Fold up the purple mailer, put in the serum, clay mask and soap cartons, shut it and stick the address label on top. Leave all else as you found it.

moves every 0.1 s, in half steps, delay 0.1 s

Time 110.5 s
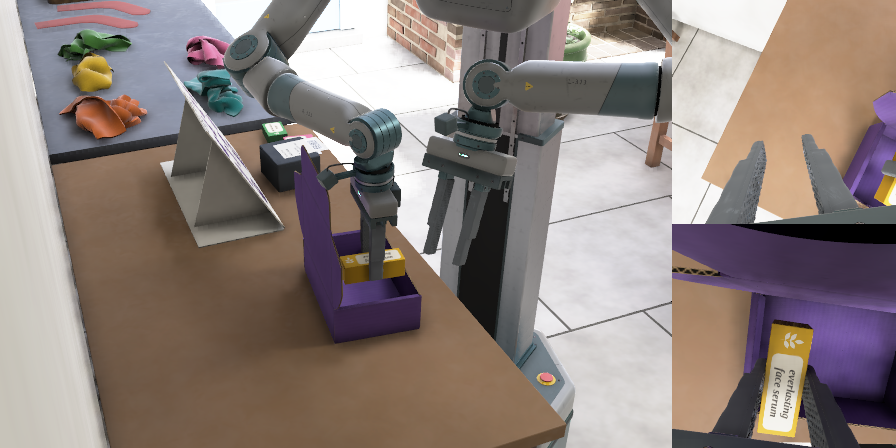C531 R514709558500600500475500597037e462636625 L540675517477593470420500560040e639604522

hold
hold
hold
R499500504
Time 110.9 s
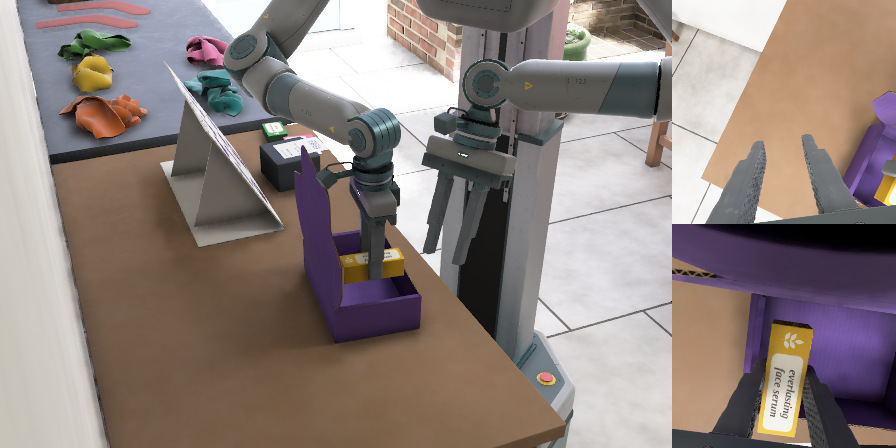C531 R514709558500600500475500597037e462636625 L540675517477593470420500560040e639604522

R498498506
hold
hold
hold
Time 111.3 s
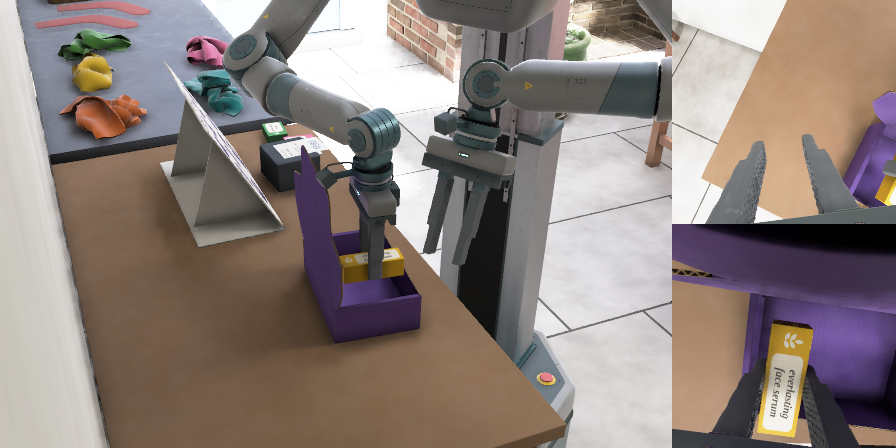C531 R514709558500600500475500597037e461636625 L540675517477593470420500560040e639604522

hold
R499498502
L500498503 B500501499
R500498500500498500500 L502498504500498500500 B499502497
L503498502 B499503496
B499504495
R502498501500498500500 L506496502500498500500 B499505494
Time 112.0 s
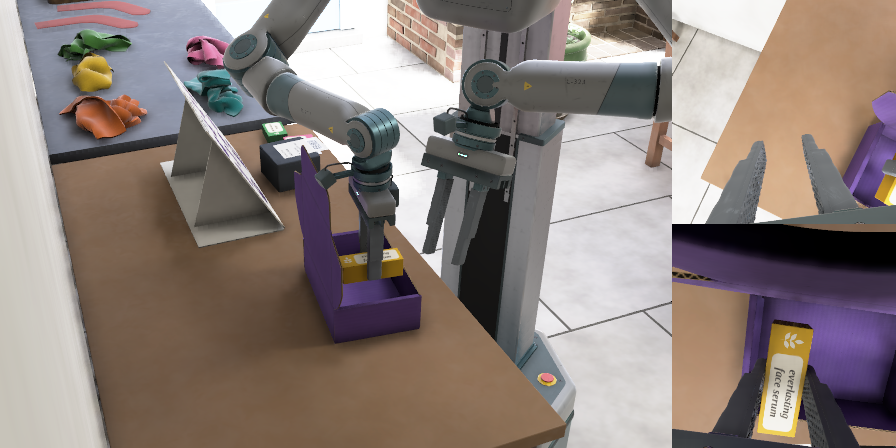C531 R514709558500600500475500597037e462636625 L540675517477593470420500560040e639604522

R500498500500496500500 L506498502500496500500 B498506493
R501498498 L508498503 B498506492
R501496498500496500500 L507498505500496500500 B498507491
R501496498500494500500 L508496503500494500500 B498508490
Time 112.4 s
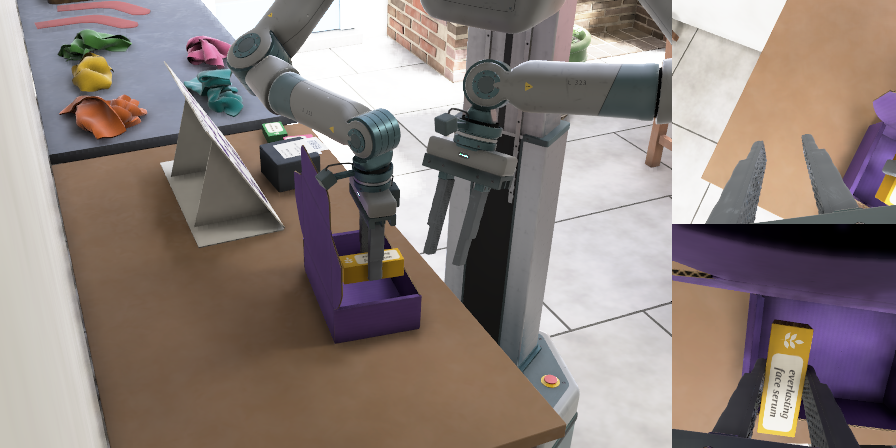C531 R514709558500600500475500597037e464636626 L540675516477593470420500560040e639604520

R499498497500494500500 L508496503500494500500 B498509489
R502498497500494500500 L509498501500494500500 B497509488
R502498497500494500500 L511498502500494500500 B497510487
R502498497498494499500 L511498502500494500500 B497511486
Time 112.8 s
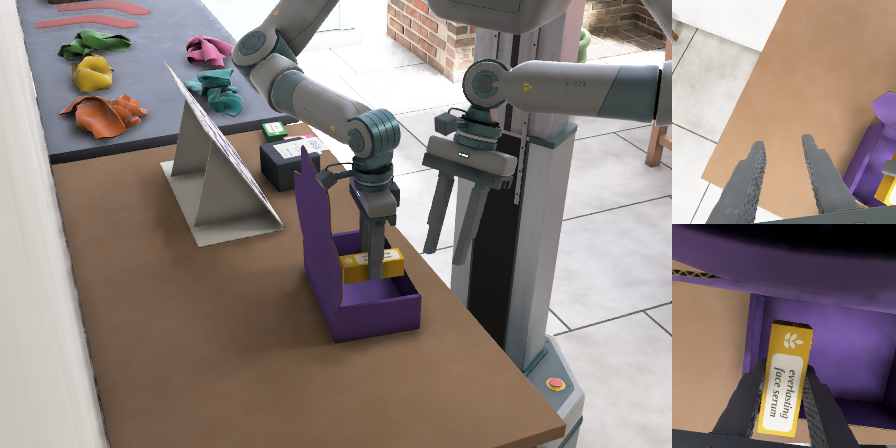C531 R514709558500600501475499597037e467635628 L540675516477593470420500561040e638604516

R499496497498494499500 L512496503498492499500 B497512485
R500498496500492500500 L512498503498492499500 B497512484
R500498496500492500500e501488487 L512498503500492500500 B497512483
R501498494500492500500e504490486 L512498503500492500500e503494499 B496513483
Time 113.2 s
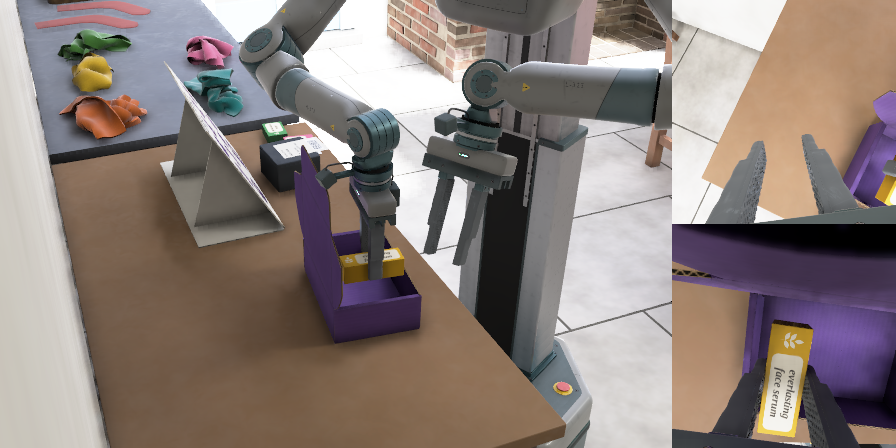C531 R514709558500600500475500597037e469635630 L540675516477593470420500560040e637604513

R501496494500492500500e502490488 L515498502500492500500 B496514482
R504496493500490500500 L516496504500492500500 B496515481
R506496494499490502500 L517496502500490500500 B496515480
R504498493500490500500 L517498502500490500500 B496515480
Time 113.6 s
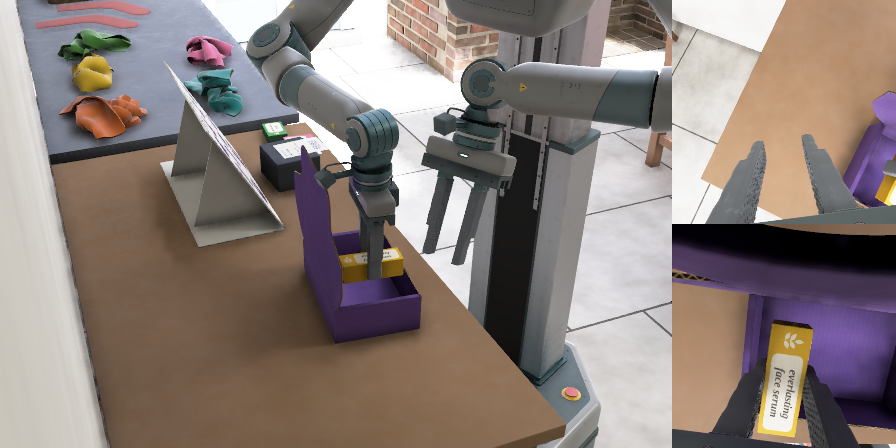C531 R514709558500600500475500597037e474633633 L540675517477593470421500561040e635604507

R503498495498490499500 L516498504500490500500 B496516480
R501498494498490499500 L516498503500490500500 B496516479
R502498492500490500500 L516498503500490500500 B495517479
R503498493500490500500 L519498502498490499500 B495517478
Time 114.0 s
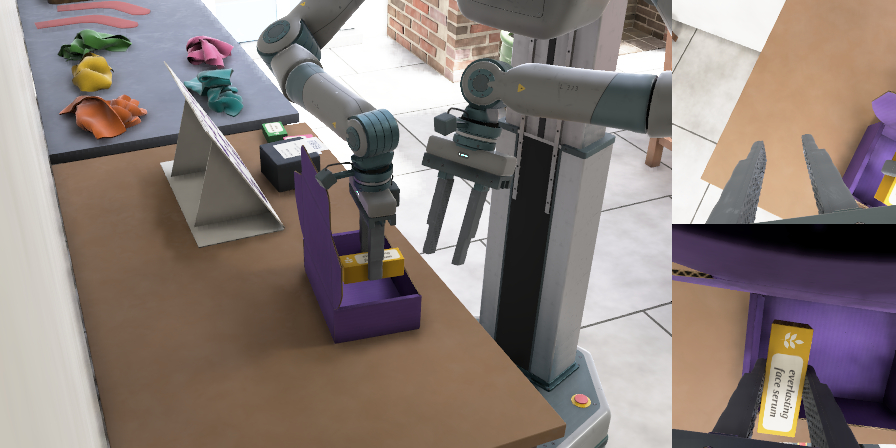C531 R514709558500600500475500597037e477633635 L540675516477593470421499561040e633604503

R503496493500490500500 L518498503498490499500 B495517478
R503496493499490502500 L518498503500490500500 B496517477
R502496490500490500500 L518498503500488500500 B496518478
R502498490500488500500 L518498503500488500500 B495518477
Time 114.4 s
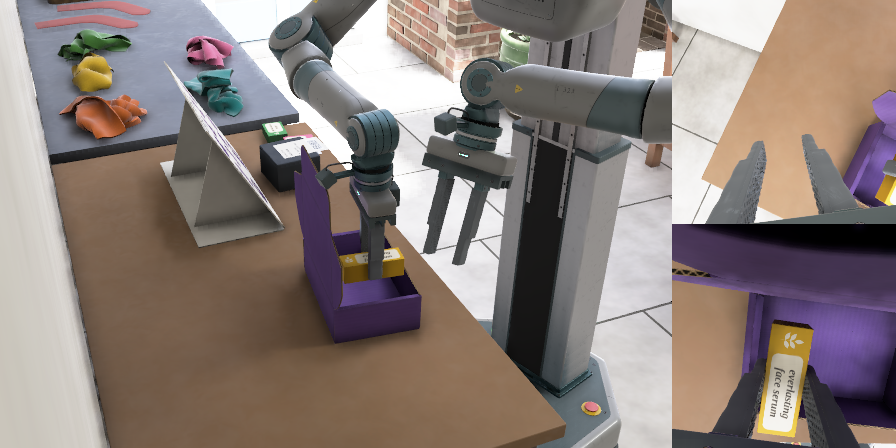C531 R514709558500600500475500597037e483632637 L540675517477593470421500561040e630604497

R503498491500488500500 L519498500500488500500 B495517477
R504498493498488499500 L520496503500490500500 B495517477
R504498495498490499500 L520496504500490500500 B495518477
R502498492500490500500 L518498503500490500500 B495518477
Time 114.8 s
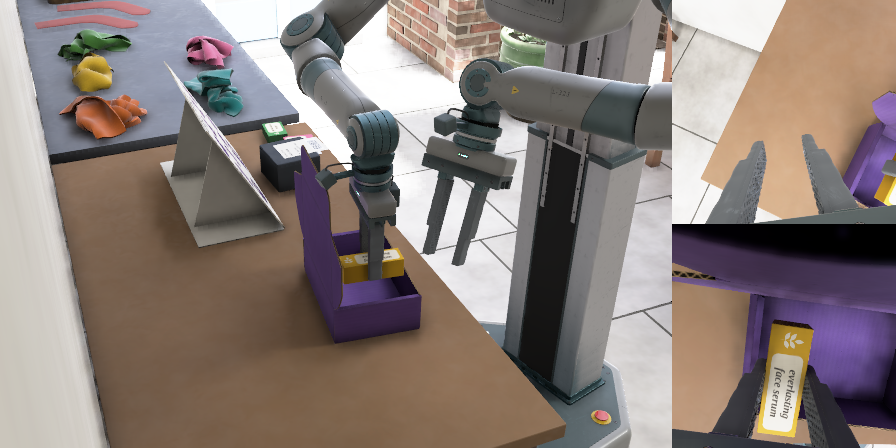C531 R514709558500600500475500597037e490631640 L540675516477593470421500561040e626605490

R505498491500490500500 L518498501500488500500 B495518477
R504496491500488500500 L518498501500488500500 B496518478
R504498493500488500500 L520498503500488500500 B496518478
R504496493500490500500 L520498503498490500500 B496517478
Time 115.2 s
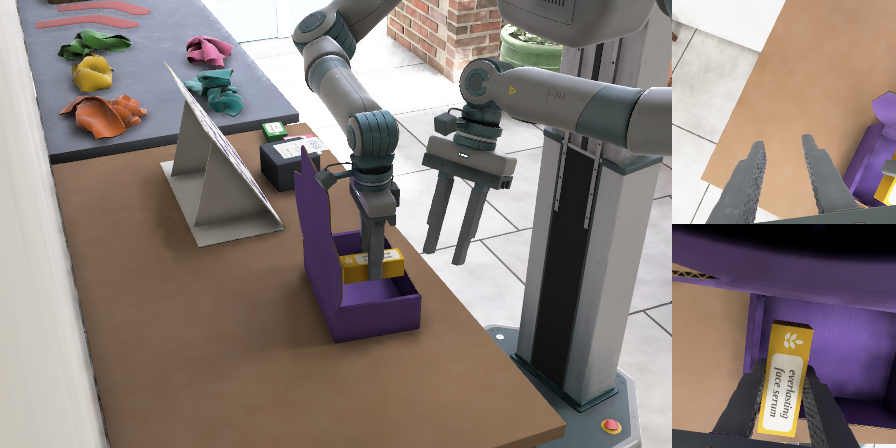C531 R514709558500600500475500597037e495631640 L540675516477593471420499561040e624605486

R504498493500490500500 L518498504500490500500 B495516478
R503498495500490502500 L518498503500490498500 B495516478
R503498494498490502500 L518498503500490498500 B495516479
R503496492498490500500 L518498503500490500500 B496516479
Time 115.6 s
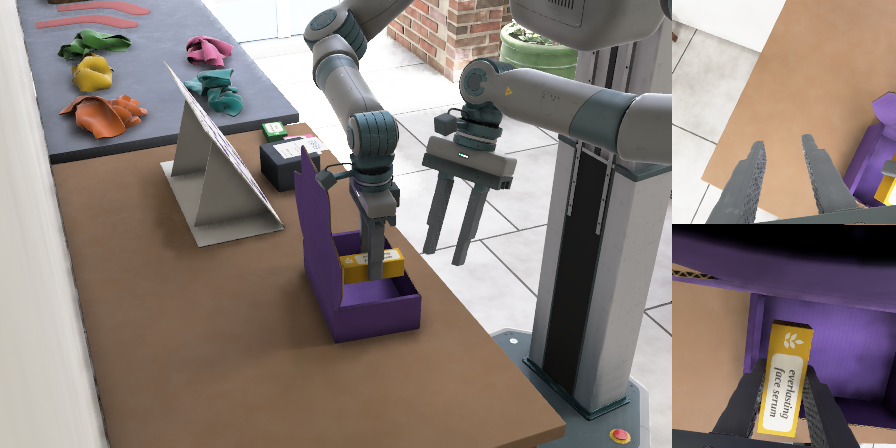C531 R514709558500600500475500597037e500630641 L540675516477593471421499561040e619606481

R503496490500490500500 L518498503500490500500 B496516480
R503496492500490500500 L516498502500490500500 B496516480
R503498492500490500500 L516498502498490500500 B496515481
R503498494500492500500 L516496502498492500500 B496514482
